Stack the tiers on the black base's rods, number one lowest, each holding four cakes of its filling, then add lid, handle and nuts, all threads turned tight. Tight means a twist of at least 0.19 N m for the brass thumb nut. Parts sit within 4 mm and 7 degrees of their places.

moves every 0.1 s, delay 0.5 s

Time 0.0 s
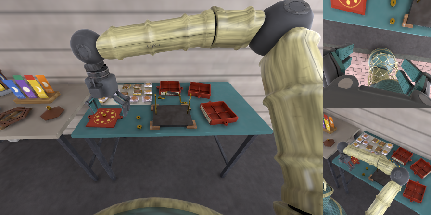C540 R448585338500600499599500489112e568517336 E507540

hold
R500498500
R500492500e500492500
R500485500e500484500
R499479499e500479500
R500475499e500478499
R500475500e500478499
R500478500e500480500
R499480500e500480500
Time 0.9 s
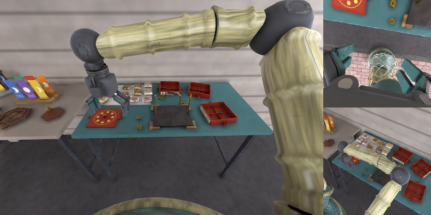C540 R448585338500600499599500489112e568518336 E507540

R499481500e500480500
R500480500e500480500
R500480500e500480500
R500481500e500481500
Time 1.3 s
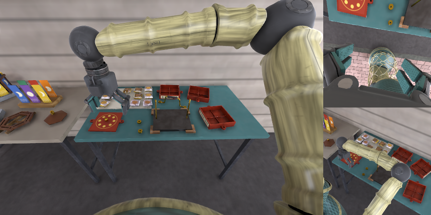C540 R448583338500600499599500489112e568517336 E507540

R500482499e500482500
R500484499e500483501
R500488500e500484502
hold
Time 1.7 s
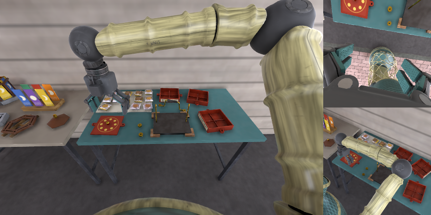C540 R448583338500600499599500489112e568517336 E507540

hold
hold
hold
hold
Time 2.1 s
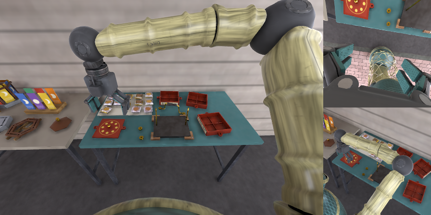C540 R448584338500600499599500489112e568518336 E507540

B500500501
B500500506
B500500514
B500500524
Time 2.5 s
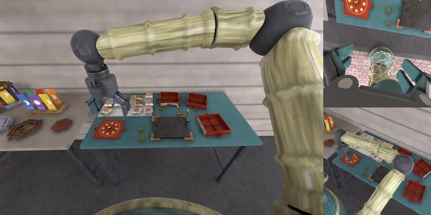C540 R448585338500600499599500489112e568517336 E507540

R498500499 B500500534
B500500543
B500500551
B500500558
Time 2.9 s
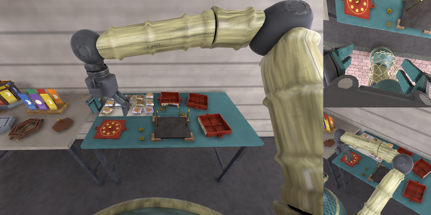C540 R448585338500600499599500489112e569517336 E507540

R499500500 B500500565
B500500570
B500500574
B500500577
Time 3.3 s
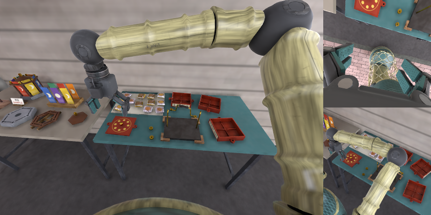C540 R447585338500600499599500489112e570517335 E507540

B500500580
B500500580
B500500579
R499499499 B500500578
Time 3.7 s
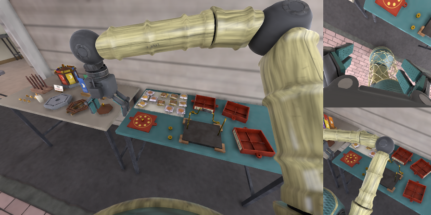C540 R447585338500600499599500489112e571517334 E507540

B500500575
B500500570
R501500500 B500500565
B500500559
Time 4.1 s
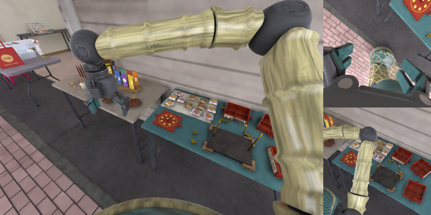C540 R447585338500600499599500489112e572517334 E507540

B500500551
B500500543
B500500535
R501500500 B500500526
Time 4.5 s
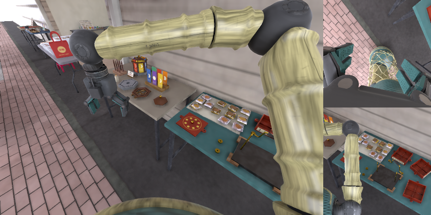C540 R447585338500600499599500489112e571517334 E507540

B500500516
R502499500
R501499500 B506500501
B517500500
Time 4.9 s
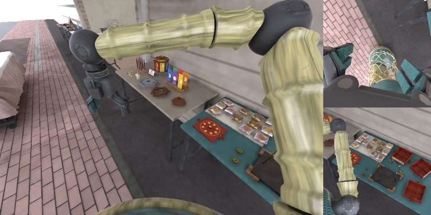C540 R447585338500600499599500489112e570517335 E507540

B529500501
B539500502
B547500503
B554500503
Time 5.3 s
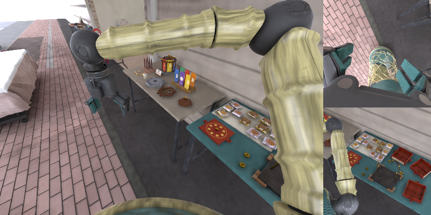C540 R448585338500600499599500489112e568517336 E507540

B560500504
B562500504
B562500504
B559500504
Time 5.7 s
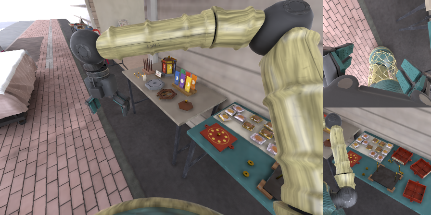C540 R448585338500600499599500489112e568517334 E507540

B554500503
R500500499 B547500503
B538500503
B527500502
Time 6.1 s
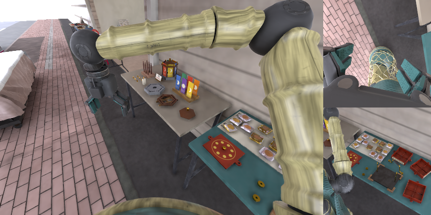C540 R448585338500600499599500489112e568517332 E507540

B515500501
B505500498
B500500491
B500500481
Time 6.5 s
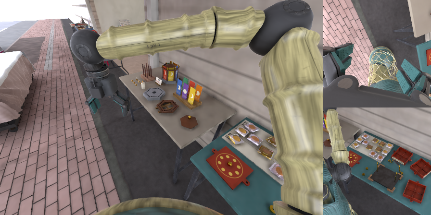C540 R448585338500600499599500489112e568517334 E507540

B500500471
R502500501 B499500461
B499500452
R501499499 B500500445
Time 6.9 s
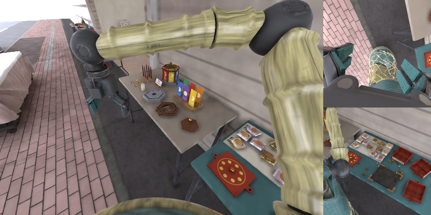C540 R448585338500600499599500489112e568517336 E507540

B500500438
B500500432
B500500427
B500500424
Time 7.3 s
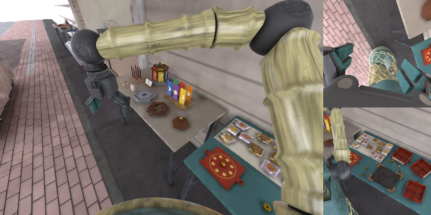C540 R448585338500600499599500489112e566517337 E507540

B500500422
R500500500 B500500421
B500500421
B500500422
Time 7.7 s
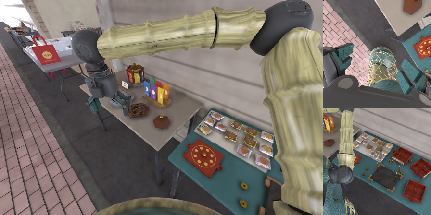C540 R448585338500600499599500489112e565517338 E507540

B500500426
B500500431
B500500436
B500500443
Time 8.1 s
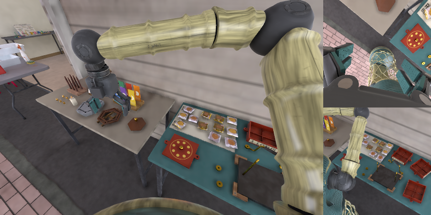C540 R448585338500600499599500489112e565517338 E507540

B499500451
B499500459
R498500499 B500500468
B501500478
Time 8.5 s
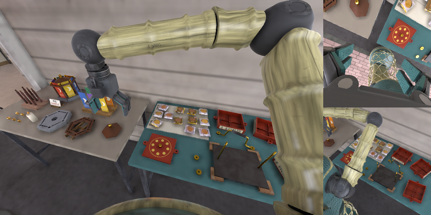C540 R448585338500600499599500489112e566517338 E507540

B500500489
R498500500
hold
hold
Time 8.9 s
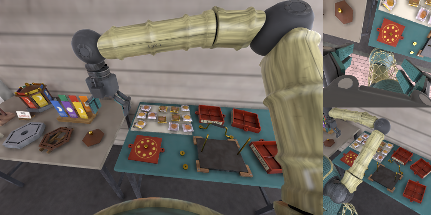C540 R448585338499600499599500489112e567517337 E507540

hold
hold
hold
E498500
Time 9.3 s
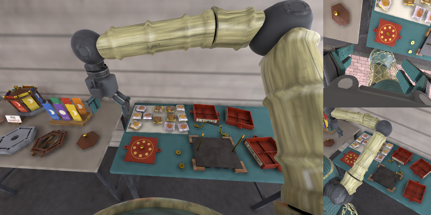C540 R447585338500600499599500489112e568517336 E507540

E482502
E458504
E438506
E438506
E457504
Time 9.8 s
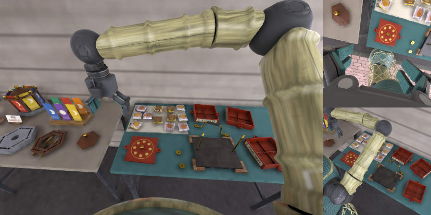C540 R447585338500600499599500489112e568517336 E507540

hold
hold
hold
hold
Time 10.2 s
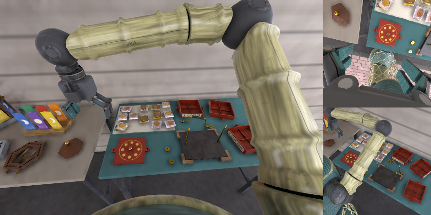C541 R429585327500600499600500506112e548517347 E496541

hold
hold
R500492500
R502487503
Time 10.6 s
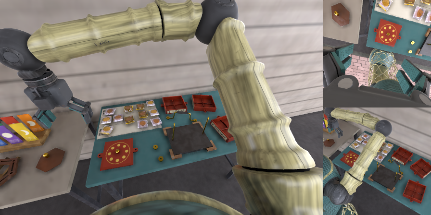C541 R418585319500600499598500517112e534516352 E490541

R513495516500502500500
R525507530500505500500
R533515540500509500500
R534518541501513500500
R533518540501515500500
R532519539500515499490
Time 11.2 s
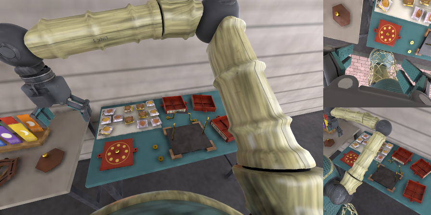C541 R418582320500600499598500517112e535515352 E490541

R533520540500515499500
R533520541500515500478
R533519540501515500500
R533519540501515500467
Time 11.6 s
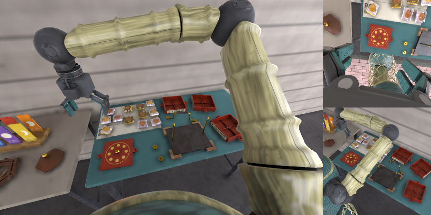C542 R430587335500600500600500504112e549519355 E490541

R532520540501515500500
R532521540500514500461
R532521539500514499500
R532521539501515499490
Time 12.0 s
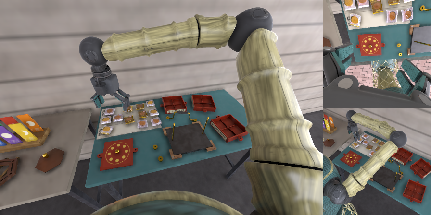C541 R445596353500600499598500481112e565524357 E490541

R532520539501515500500
R532521540500515500489
R533522540500515500500
R532522539501515500493
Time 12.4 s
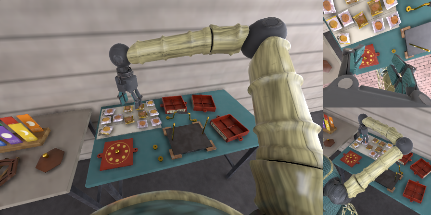C541 R459605371499600499592500460068e579530357 E490541

R531521539501515500500
R531521539501515500500
R531523539500515499500
R532523540500514499500
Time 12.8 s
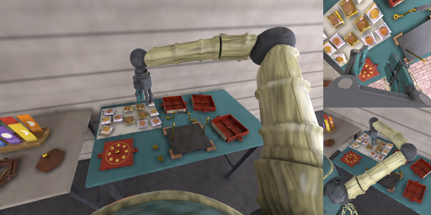C541 R474614389500600499580500440048e589536357 E490541

R532523539501514500500
R532523538501515500500
R531523539501515500500
R530524539501515500500
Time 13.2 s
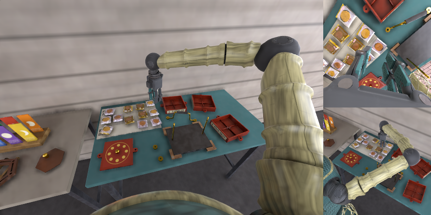C541 R488624406499600500564500423041e596542357 E490541

R530525538501515499500
R530526537501514499500
R528526536501512500500
R525527531501509500500
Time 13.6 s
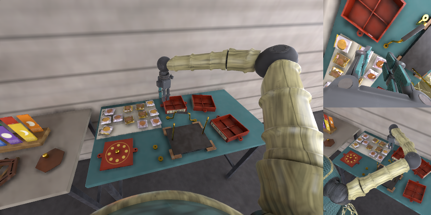C541 R502634424500600499545499411041e599548357 E490541

R516522521501505500500
R506516510
R500508503
hold
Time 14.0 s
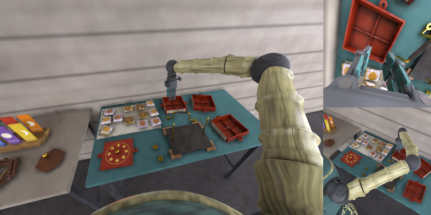C541 R516646441500600499524499403041e599556359 E490541

hold
hold
hold
R499499499
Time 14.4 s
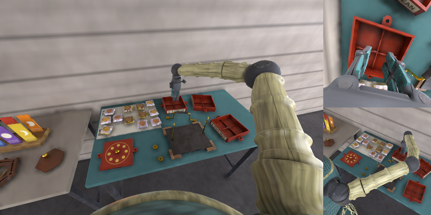C542 R524656450500600499515499401041e597563361 E490541

R499498499
hold
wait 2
R498505499500500500492
R497512498500500500477
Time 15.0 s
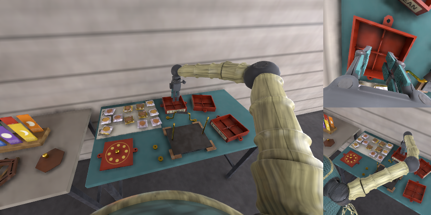C541 R524656451500600500516500401041e597563361 E490541

R497522497
R496529497
R497528498
R499521500
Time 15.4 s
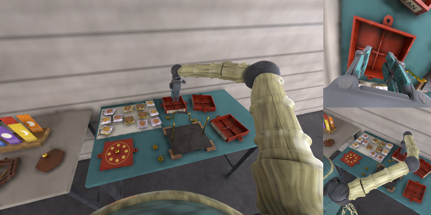C541 R524656451500600500516500401040e597563361 E490541

R500515500
R500511499
R500506499
hold
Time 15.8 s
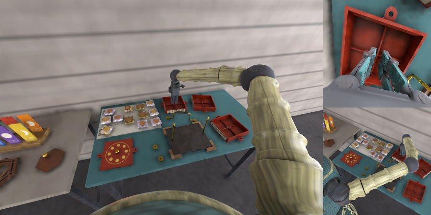C541 R522667449500600500516500401018e596567362 E490541

hold
R499499500500500500491
R499499500500500500483
hold
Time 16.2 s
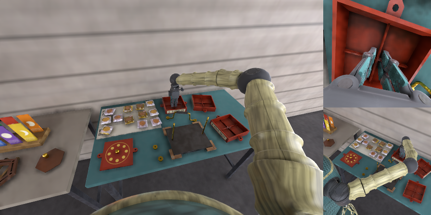C541 R522673450500600500516500401017e594571363 E490541

hold
hold
hold
R500493500
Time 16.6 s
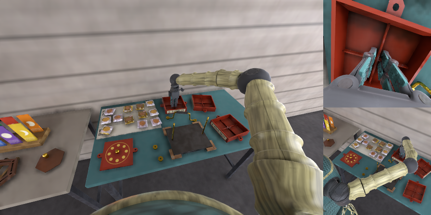C541 R522673450500600500516500401010e595571363 E490541

R500484499
R500470497
R501459493500499500500
R502453486e517477490
R503453478e522477487
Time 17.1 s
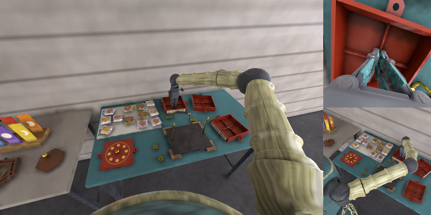C541 R522673449500600500516500401004e595571363 E490541

R505456472500499500500
R506460467499498500500
R507465462
R508468459499499499500
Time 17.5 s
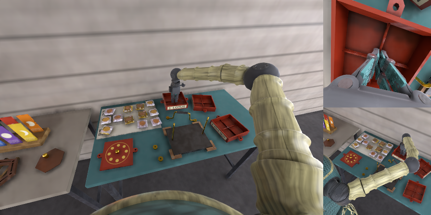C541 R523659447500600500516500401004e598565361 E490541

R508472457
R508474455499499500500
R508478453
R509480451499498500500
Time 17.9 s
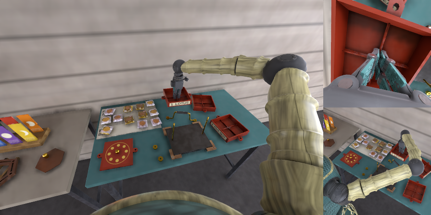C541 R525641435499600501518501402004e609554354 E490541

R509483450
R509485450
R509488450499499500500e527501476
R509491449
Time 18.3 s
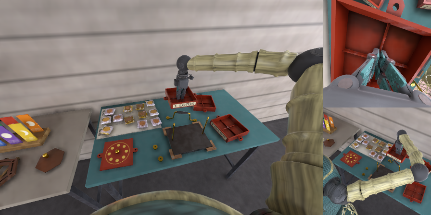C541 R529629416500600501519501402004e621547345 E490541

R510495448499499500500
R509500450
R507509458498499500500
R505517468
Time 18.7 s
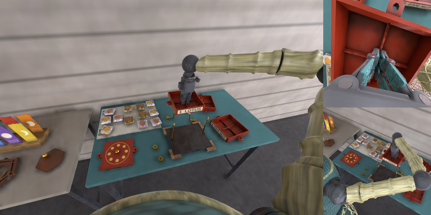C541 R533622394500600501521501402004e634543334 E490541

R503520482
R501517494
hold
R499502500
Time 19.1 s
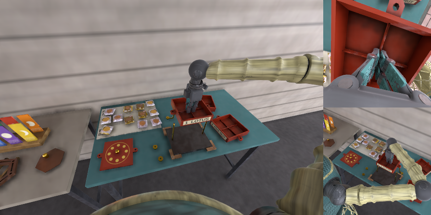C541 R537621373500600501523501403004e645544323 E490541

hold
hold
R500501500
R500503499
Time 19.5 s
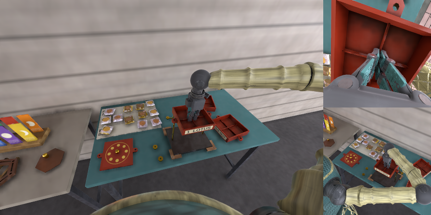C541 R539628366500600499523499403004e648548321 E490541

R500504499
R500504499501499500500
R500504500
R500505500
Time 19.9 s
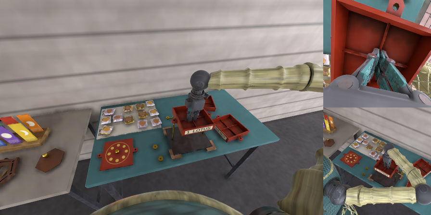C541 R539629367500600499523500403004e648548321 E490541

R500506500
R499506499
R499503499
hold
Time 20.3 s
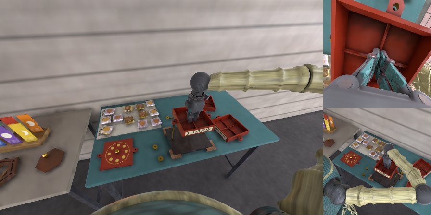C541 R539631366500600500524500403004e648549321 E490541

hold
R500506500500501500500e500506502
R500515500
R500524500
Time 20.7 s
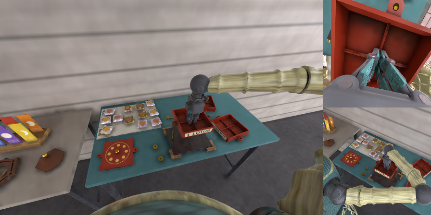C541 R539633366500600500524500403004e648549321 E490541

R499530500
R499532500500500500500
R500533500
R500533499
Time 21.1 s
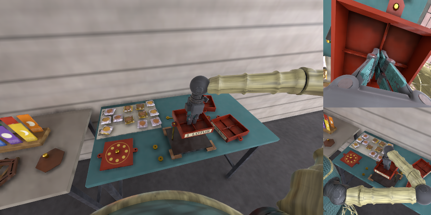C541 R539636366500600500523500403004e648551322 E490541

R500532499
R499530500500500500500e496514508
R499527500
R500520499
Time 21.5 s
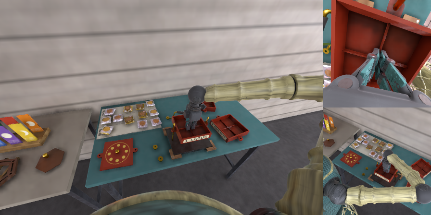C541 R539649366500600500523500403004e647555325 E490541

R500512499500500500515
R500505499
hold
hold
